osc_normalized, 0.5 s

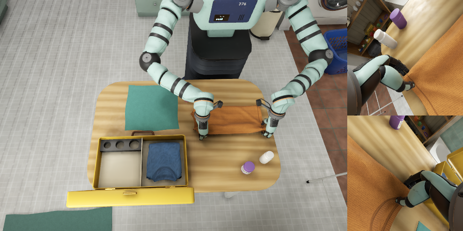R 550 -139 25, -31 1 -95, 95 0 -31, 26, tips 12 20 104, 18 59 105, 3 59 105. L 548 149 25, -31 0 -95, -95 1 31, 27, tips 12 -20 104, 18 -59 105, 3 -60 105. Base. Camera 960 -288 981, -46 2 -89, 3 100 1

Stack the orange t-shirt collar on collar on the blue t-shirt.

[0.045, 0.002, 0.043, 0.000, -0.084, 0.000, -0.03, -0.001, -0.067, 0.000, 0.000, 0.065, 0.001, 0.000, 0.061, 0.001, 0.047, -0.002, 0.045, 0.005, -0.084, 0.001, -0.05, -0.001, 0.066, 0.000, 0.000, -0.064, 0.001, 0.000, -0.059, 0.000, 0.000, 0.000, 0.000]
